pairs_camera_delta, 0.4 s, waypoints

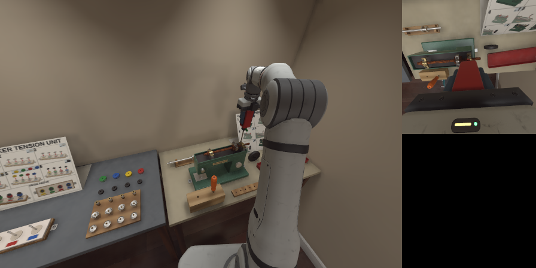R 234 -72 740, 0 78 62, 95 -20 25, 42. Base. Camera 766, 0 -79 -62

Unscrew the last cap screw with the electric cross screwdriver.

position x=+0 y=-4 z=-3 rotation rx=-0.1 ry=+0.0 rz=+0.0 grip=-12 | base forward=+0 left=+0 turn_left=+0.0
